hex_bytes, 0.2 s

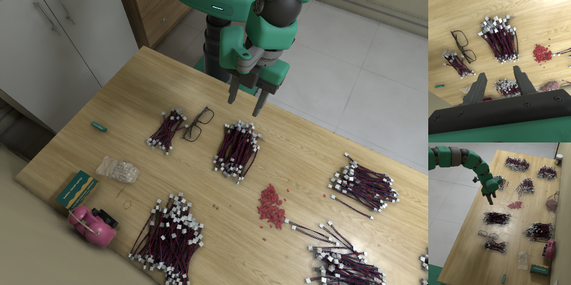R 70 453 313, -15 96 -22, 85 1 -53, 53. Camera 651, 0 90 43, 100 0 0

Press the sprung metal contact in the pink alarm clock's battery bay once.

6256D190F7F574781E992
